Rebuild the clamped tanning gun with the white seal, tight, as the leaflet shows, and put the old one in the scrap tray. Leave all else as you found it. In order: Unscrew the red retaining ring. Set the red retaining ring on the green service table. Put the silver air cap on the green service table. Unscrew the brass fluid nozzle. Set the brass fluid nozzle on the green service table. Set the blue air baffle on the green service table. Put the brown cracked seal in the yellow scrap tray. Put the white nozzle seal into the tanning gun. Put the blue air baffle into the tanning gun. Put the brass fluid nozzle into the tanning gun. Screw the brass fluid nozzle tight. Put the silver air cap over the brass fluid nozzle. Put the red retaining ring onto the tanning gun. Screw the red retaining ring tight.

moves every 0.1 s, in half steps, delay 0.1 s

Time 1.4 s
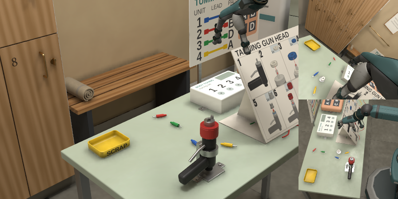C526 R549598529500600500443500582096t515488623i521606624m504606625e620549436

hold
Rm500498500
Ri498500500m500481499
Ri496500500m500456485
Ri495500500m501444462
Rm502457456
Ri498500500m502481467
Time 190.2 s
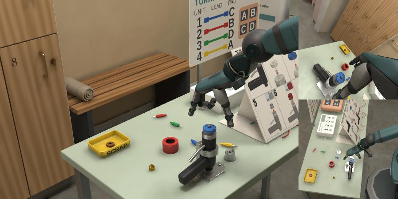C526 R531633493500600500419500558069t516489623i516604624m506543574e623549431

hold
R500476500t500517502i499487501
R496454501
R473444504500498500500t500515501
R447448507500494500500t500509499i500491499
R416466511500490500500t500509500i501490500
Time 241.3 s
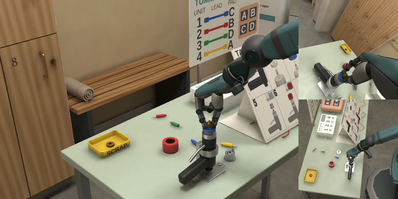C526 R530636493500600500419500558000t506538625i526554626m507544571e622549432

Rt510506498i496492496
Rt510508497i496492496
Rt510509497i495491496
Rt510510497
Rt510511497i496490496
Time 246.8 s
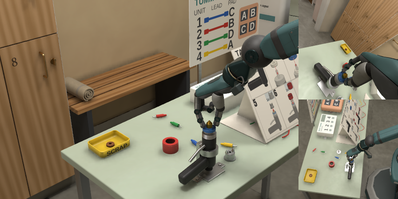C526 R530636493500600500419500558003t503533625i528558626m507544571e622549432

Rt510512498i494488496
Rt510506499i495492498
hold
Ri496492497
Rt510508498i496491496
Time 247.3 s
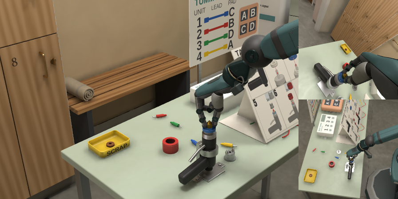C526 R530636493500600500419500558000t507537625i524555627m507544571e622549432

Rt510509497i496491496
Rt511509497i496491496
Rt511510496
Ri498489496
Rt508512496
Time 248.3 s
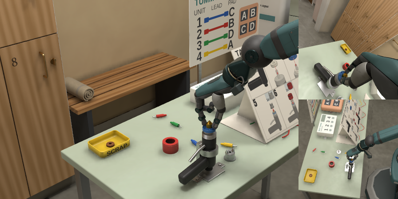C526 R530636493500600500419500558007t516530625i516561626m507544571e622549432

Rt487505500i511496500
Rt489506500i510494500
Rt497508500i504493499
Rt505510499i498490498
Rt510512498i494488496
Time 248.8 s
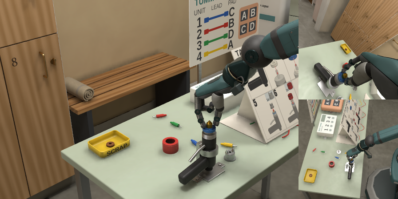C526 R530636493500600500419500558000t503536625i528556626m507544571e622549432

Rt511507499i495491497
Ri495492497
hold
Rt510507498i496492497
Rt510508497i496491496
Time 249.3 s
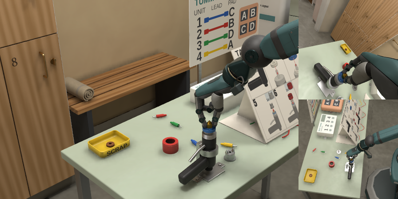C526 R530636493500600500419500558000t507537625i524555626m507544571e622549432

Rt510509497i495491496
Rt510510497
Rt510511497i497489496
Rt509512496
Rt505499500i498501500
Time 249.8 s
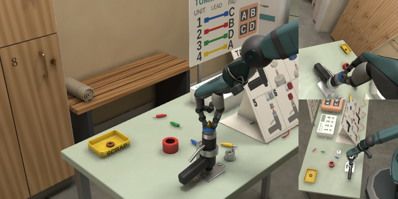C526 R530636493500600500419500558002t513534625i518558626m507544571e622549432

Rt503497499i498503499
Rt502495499i498504499
Rt498497499i501503499
Rt493499500i507501500
Rt488503500i511498500
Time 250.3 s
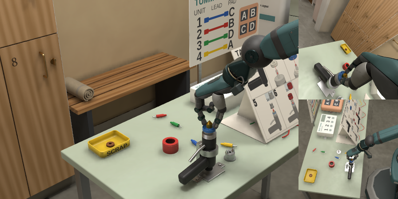C526 R530636493500600500419500558009t515529624i516562625m507544571e622549432

Rt488506500i511495500
Rt493507500i506493500
Rt501509500i499491499
Rt508511499i495488497
Rt510511498i494488496
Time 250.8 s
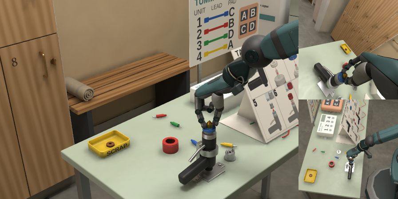C526 R530636493500600500419500558000t504537624i527554626m507544571e622549432

Rt510506499i496492497
Ri496493497
Rt510506499i496492497
Rt510507498i495492497
Rt510508497i495491496
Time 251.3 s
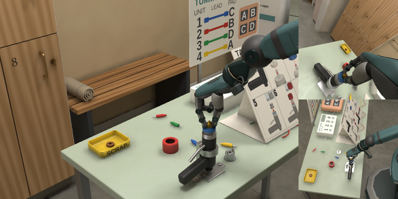C526 R530636493500600500419500558000t507537625i524555626m507544571e622549432

Rt511509497
Ri497490496
Rt510512496i498489496
hold
Rt504508497i500492497
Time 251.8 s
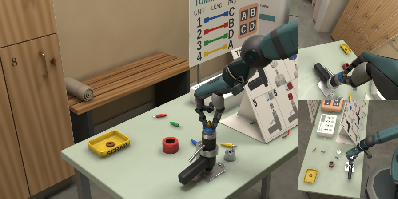C526 R530636493500600500419500558002t514533625i517558626m507544571e622549432

Rt502501499i499499499
Rt502495500i499505500
hold
Rt501497500
Rt499498500
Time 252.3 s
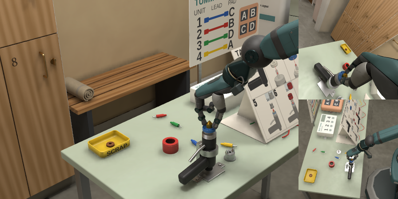C526 R530636493500600500419500558009t516529625i515562626m507544571e622549432

Ri501501500
Rt501500500i500500499
Rt500501500i500501500m500500502
Rt499501500i499501500
Rt499501500
Rt499506500i500493500m499499502
hold
Rt500505500i501492500
Rt500502500i501496499m500500501
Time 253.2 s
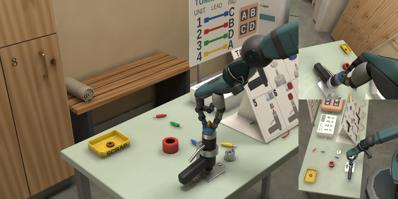C526 R530636493500600500419500558004t515532625i515560626m506543574e622549432

Rt500506498i501492497m500500499
Rt501510497i502489496m501500497
Rt501512496i502488495
Ri502488496m500500497
Rm500500497
Rt501510497m500500497
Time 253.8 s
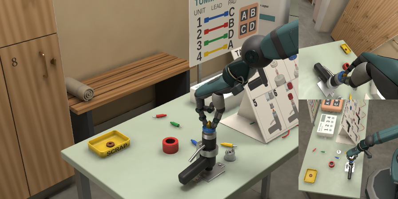C526 R530637493500600500419500558002t515533624i516558626m507543571e622549432

hold
Rm500500497
hold
hold
Rm500500497
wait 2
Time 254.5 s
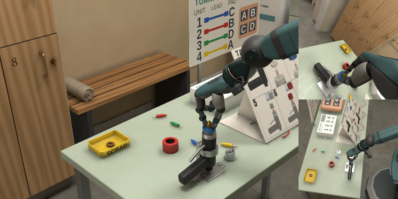C526 R530636493500600500419500558002t515533624i516558626m507544566e622549432

Rt501511497m500501498
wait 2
Rt501506498i501494498m500499502
Rt500496500i500504500m500499503
Rt499495500i501505500m500499504
Rt495497500i505503500
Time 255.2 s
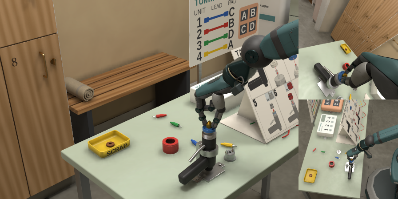C526 R530636493500600500419500558005t515532624i516560626m507544565e622549432

Rt491501500i509499500m500500502
Rt488505500i510495500m500500502
Rt492506500i508494500
Rt499508500i502493499m500500502
Rt506510499i497490498
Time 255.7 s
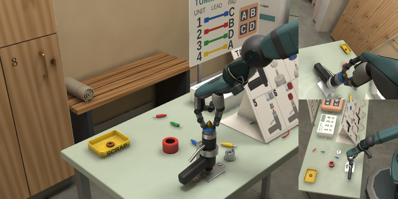C526 R530636493500600500419500558001t503534625i528557626m507543569e622549432

Rt509512498i494488496
Rt510507499i495492498
Rm500500501
Ri496492497
Rt510507498i496492496
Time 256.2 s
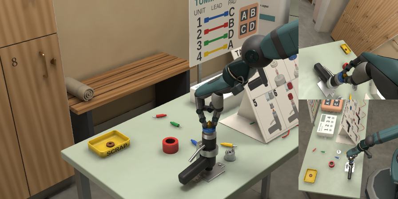C526 R530636493500600500419500558000t507537625i524555626m507543570e622549432

Rt510508497i495491496
Rt511509497
Ri497490496
Rt511511496i498489496
hold
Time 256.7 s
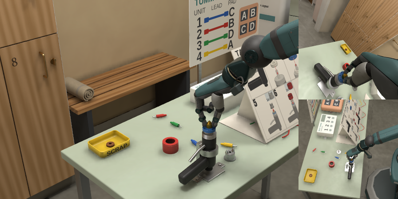C526 R530636493500600500419500558000t509535624i519557626m507543570e622549432

Rt507498500i498501500
Rt506496500i499504500
Rt505495500i499505500
Rt499497500i502503500
Rt492500500i507500500
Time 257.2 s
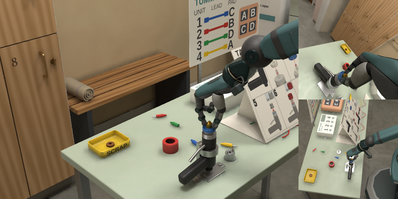C526 R530636493500600500419500558008t516530624i516562626m507544571e622549432

Rt488504500i511497500
Rt489506500i511495500
Rt495507500i505493499
Rt503510499i498491498
Rt509512499i494488497
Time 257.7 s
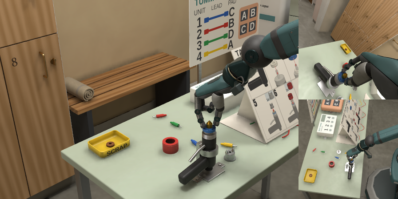C526 R530636493500600500419500558000t503535625i528556626m507544571e622549432

Rt511508499
Ri496492497
Ri496492497
Rt510507498
Rt511508498i495491496
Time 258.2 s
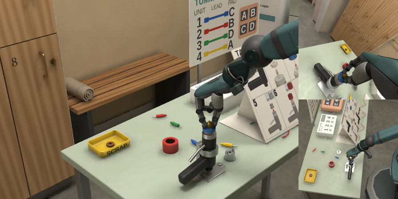C526 R530636493500600500419500558000t506537625i524555626m507544571e622549432

Rt512508497
Ri496490495
Rt513509497i498490496
hold
Rt510509498
Rt510504499i500494498
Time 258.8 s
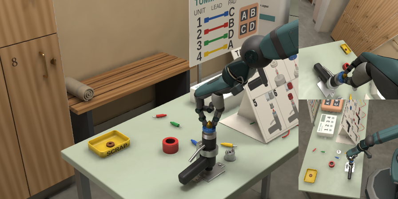C526 R530637493500600500419500558000t507536623i517557626m507544571e622549432

Rt510496500i499502499
Rt510493501i498506500
hold
Rt502497500
hold
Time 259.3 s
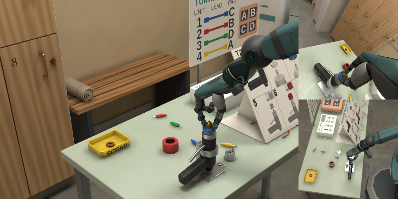C526 R530636493500600500419500558008t516530624i516562626m507544571e622549432

Rt499499500
Rt500501500
Rt499501500m500500502
Ri500501499
hold
R500488500t500489500i500513499m499500502
R500468500i500513500
R502446500t500490500
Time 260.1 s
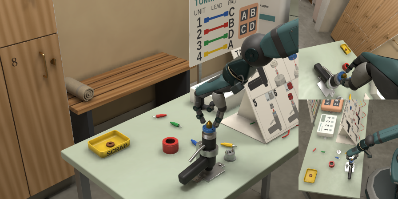C526 R530635493500600500419500558016t515525624i516569625m506544573e622549432

R504430503m500500501
R521436521500506500500
R547458545500516500500
R563494561500522500500
R565528561500522500500
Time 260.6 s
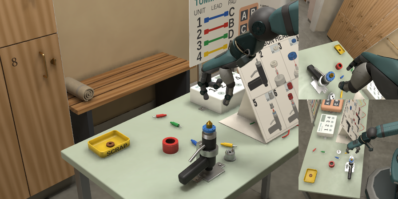C526 R536621499500600500423500564026t515518624i516576625m506543574e627549428

R554560552500518500500
R537582537500514500500
R525596524
R518602517500504498500
R513596510
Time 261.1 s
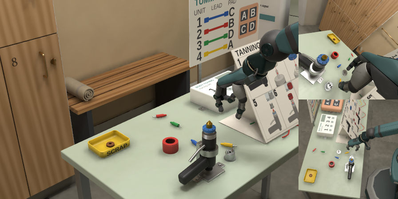C526 R546640508500600500432500573026t515518624i516576625m506543574e624549430

R507584507500502500500
R504566503
R502550500
R502532500
hold
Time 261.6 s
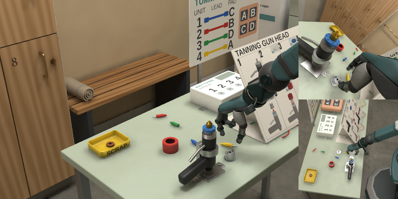C526 R548657509500600500433500574026t515518624i516576625m506543574e616549439

R500502500
hold
hold
R500514500
R500538500
R500552500
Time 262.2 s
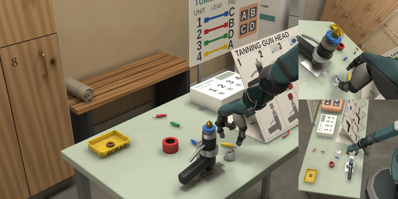C526 R548659509500600500433500574026t515518624i516576625m506543574e614550441

R500554500
R500542500
R500526500
R500512498
R500504498
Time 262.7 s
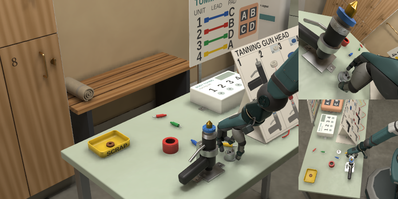C526 R547671509500600500433500574026t515518624i516576625m506543574e608552448

hold
hold
Rt500506500i500496500
hold
hold
Rt500504500i500496500
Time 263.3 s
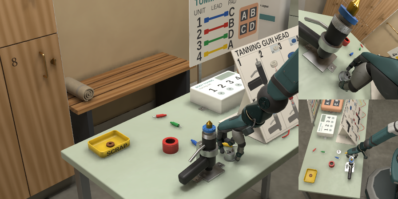C526 R547672509500600500433500574023t515520624i516574625m506543574e608552448

Rt500503500
Rt500503500i500496500
Rt500504500i500496500
Ri499496500
Rt499504500i499496500
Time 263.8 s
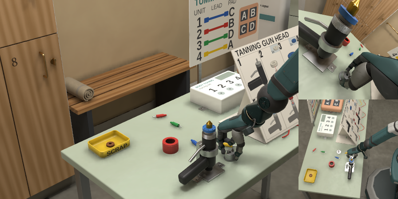C526 R547672509500600500433500574014t516527624i516569625m506543574e608552448

Rt500501500i500496500
Rt500502499i500497499m500500499
Rt501506498i501494498m500500497
Rt501511497i501491497
Rm500500497
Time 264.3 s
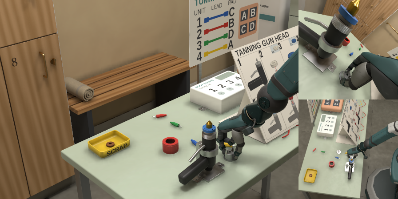C526 R547672509500600500433500574011t515529624i515566625m506544573e608552448

Rm500500497
Rm500500497
Rm500500497
Rm500500497
hold
R500496500m500500497
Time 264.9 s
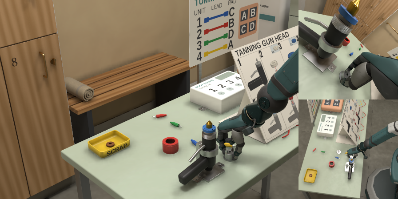C526 R547672509500600500433500574010t515529624i515565625m506544568e608552448

R500480500
R500458500m500500497
R500432500
R500412500
R498398498500498500500m500501499
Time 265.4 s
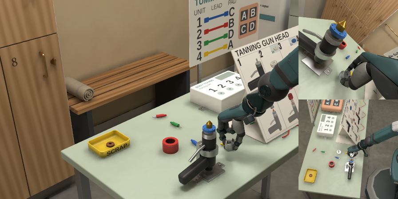C526 R547661509500600500433500574010t515529624i515566625m506544564e612550443

R495390495
R489388490500496500500
R482390483500494500500
R466404467500488500500
R452424453500482500500
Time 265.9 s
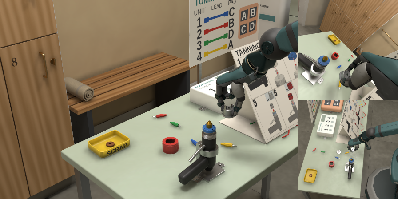C526 R545633506500600500430499571011t515529624i515566625m506545563e625549430

R441460444500478500500
R439494441498480500500
R452516453498484500500
R468522469500490500500
R484516484
